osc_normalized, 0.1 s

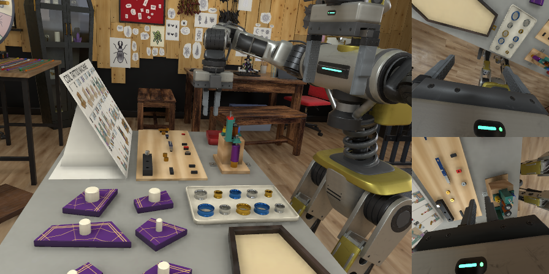R 358 -206 155, -1 0 -100, -98 18 1, 20. L 328 251 319, 0 0 -100, 0 -100 0, 110. Base. Camera 728 706 383, -35 -89 -30, -94 35 7

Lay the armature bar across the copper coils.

[0.088, -0.087, -0.075, 0.000, 0.000, 0.000, 0.63, 0.000, 0.000, 0.000, 0.000, 0.000, 0.000, -1.00, 0.000, 0.000, 0.000]
